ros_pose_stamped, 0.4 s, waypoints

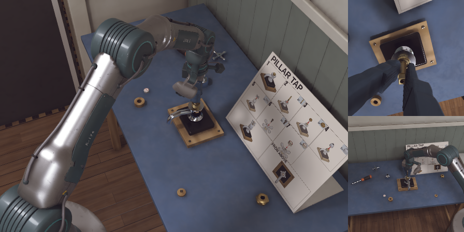R 685 137 965, 0 0 -100, -84 -54 0, 12. Base. Camera -28 -489 2000, 45 46 -77, 71 -71 -1
pose: {position: {x: 0.6853, y: 0.1371, z: 0.9648}, orientation: {x: 0.879, y: -0.477, z: -0.001, w: 0.000}}
gripper: {position: 0.0117}
base: {forward: 0.0000, left: 0.0000, turn_left: 0.000}

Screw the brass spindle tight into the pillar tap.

pose: {position: {x: 0.6848, y: 0.1406, z: 0.9640}, orientation: {x: 0.589, y: -0.808, z: -0.001, w: 0.001}}
gripper: {position: 0.0000}
